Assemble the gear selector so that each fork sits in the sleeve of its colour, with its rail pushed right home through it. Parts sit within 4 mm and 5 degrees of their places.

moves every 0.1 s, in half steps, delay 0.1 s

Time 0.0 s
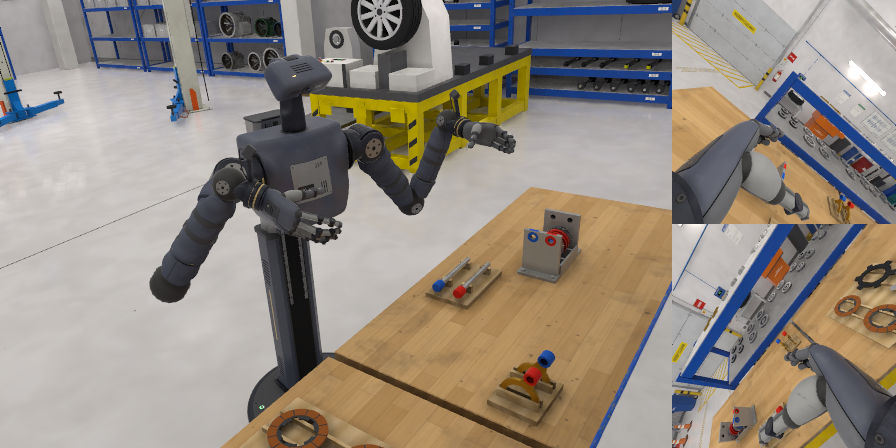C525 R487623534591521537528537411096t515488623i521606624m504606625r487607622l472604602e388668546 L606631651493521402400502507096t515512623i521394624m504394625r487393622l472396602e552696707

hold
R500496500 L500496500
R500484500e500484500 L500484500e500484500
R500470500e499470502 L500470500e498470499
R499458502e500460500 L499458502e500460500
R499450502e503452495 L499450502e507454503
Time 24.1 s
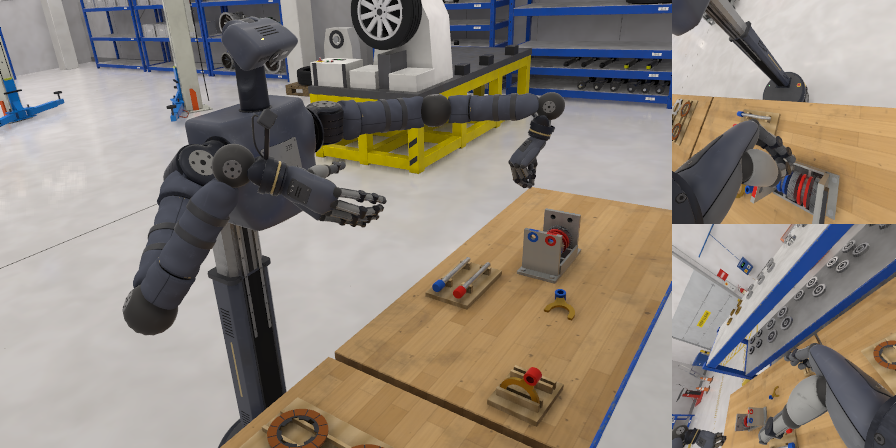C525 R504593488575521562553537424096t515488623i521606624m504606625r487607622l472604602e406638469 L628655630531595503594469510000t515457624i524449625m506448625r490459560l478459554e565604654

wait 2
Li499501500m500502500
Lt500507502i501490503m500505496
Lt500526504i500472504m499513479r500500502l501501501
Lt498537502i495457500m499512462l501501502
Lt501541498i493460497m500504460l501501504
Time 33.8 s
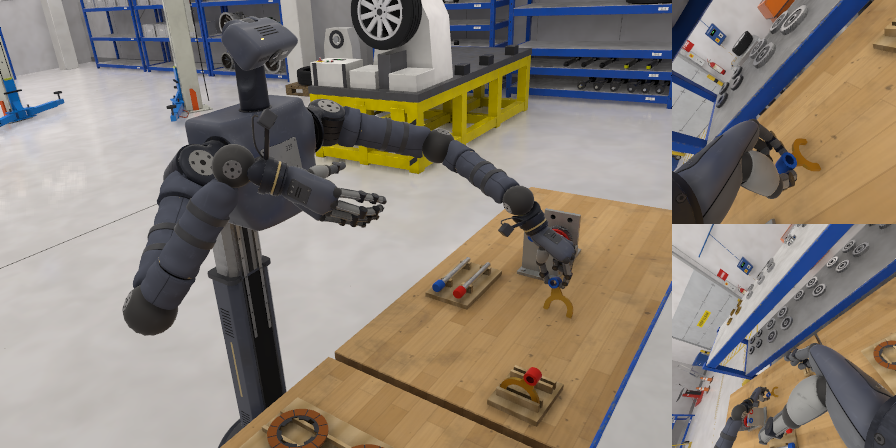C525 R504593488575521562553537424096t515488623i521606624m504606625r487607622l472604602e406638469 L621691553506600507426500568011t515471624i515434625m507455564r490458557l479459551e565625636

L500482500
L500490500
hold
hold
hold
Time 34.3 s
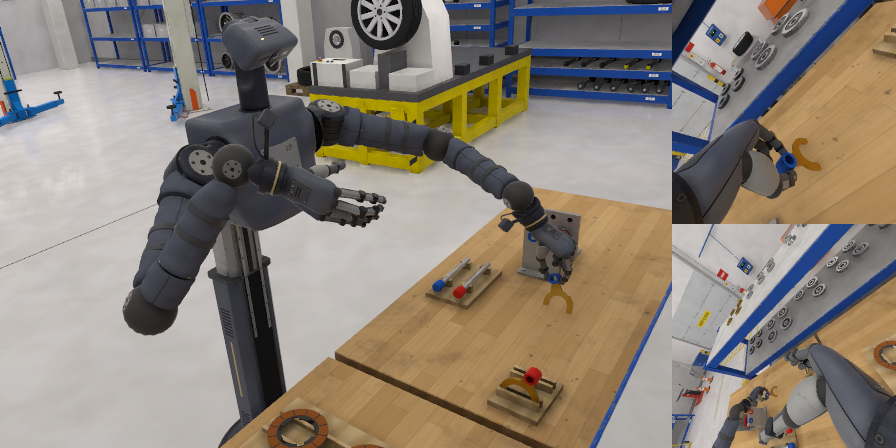C525 R504593488575521562553537424096t515488623i521606624m504606625r487607622l472604602e406638469 L621689553506600507426500568011t515471624i515434625m507455564r490458557l479459551e565624637

hold
L500498500494500504500
L501498503490500508500
L503498503489500510500t500495499i500506499r500499501l500500501
L501498503489500510500m500500501
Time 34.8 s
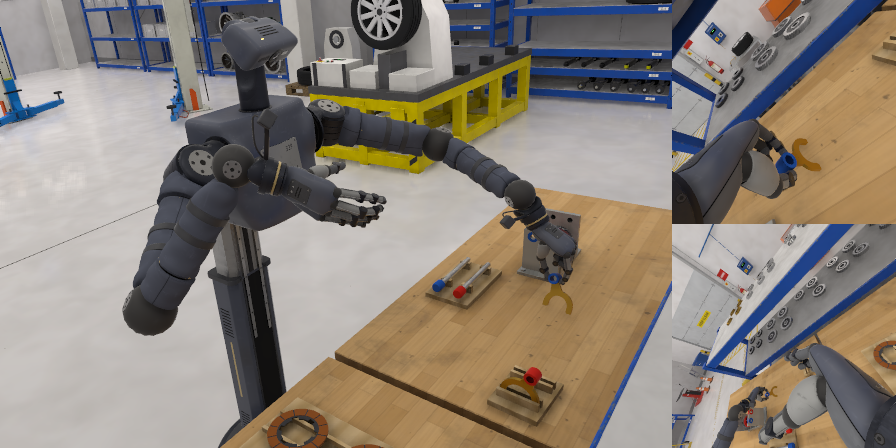C525 R504593488575521562553537424096t515488623i521606624m504606625r487607622l472604602e406638469 L621689553502600502426500568011t515471624i515434625m507455564r490458557l479459551e565624638

L501500503488498512500i501506499r500500501
L501498503488498512500m500501501
L501498503489500510500
L501498503487500509500m500500501r500500501l501501501
L501498503486498511500
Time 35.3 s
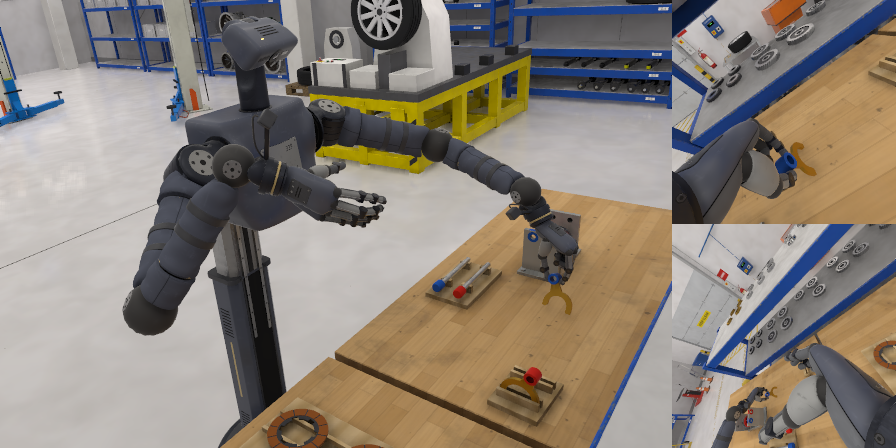C525 R504593488575521562553537424096t515488623i521606624m504606625r487607622l472604602e406638469 L621689553491599491426500567011t515471624i515434625m507456565r490458558l478459552e564625640

L503500503488498512500
L504498502489500510500
L500498500489500510500
L499498502489498510500
L501500503490498508500
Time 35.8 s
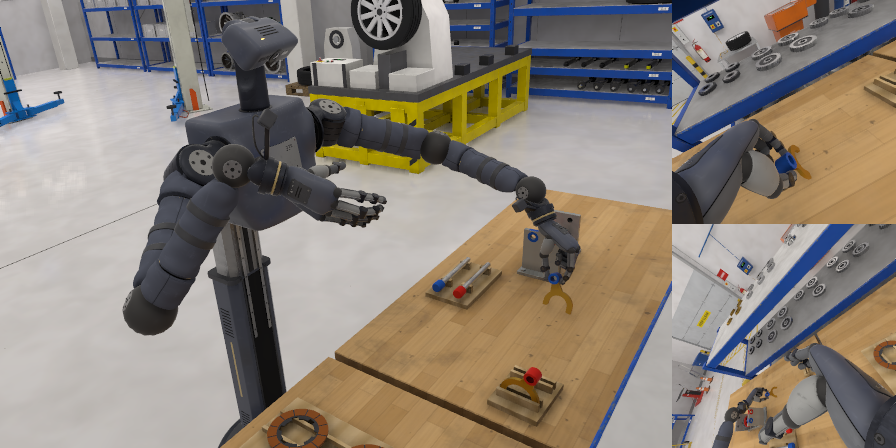C525 R504593488575521562553537424096t515488623i521606624m504606625r487607622l472604602e406638469 L621689553481596479425499566011t515471624i515434625m507456566r490458559l479459553e563627641

hold
hold
hold
hold
hold
